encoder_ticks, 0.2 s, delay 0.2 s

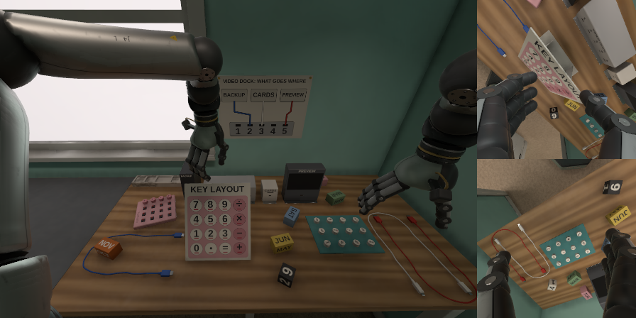R joints 137 22 -128 88 -75 43 58, 568 -181 1061, 0 0 -100, 0 100 0, 126, tips 0 -75 145, 23 74 147, 0 74 147, -23 74 147. L joints -33 144 43 98 -76 37 -58, 541 302 1072, 7 3 -100, 95 -30 6, 59, tips 0 42 145, 23 -35 147, 0 -35 147, -23 -35 147. Torso joints 642. Base. Head 24 31. Camera 137 37 1391, 78 34 -52, 40 -92 0
3603,2295,589,3051,1197,2536,2702,126,0,-75,145,23,74,147,0,74,147,-23,74,147,1668,3686,2541,3166,1183,2467,1388,59,0,42,145,23,-35,147,0,-35,147,-23,-35,147,642,0,0,2048,2316,2403

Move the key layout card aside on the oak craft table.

3603,2296,589,3052,1197,2536,2703,126,0,-75,145,23,74,147,0,74,147,-23,74,147,1610,3687,2580,3132,1181,2413,1667,51,0,35,145,23,-33,147,0,-33,147,-23,-33,147,642,0,0,2048,2316,2403
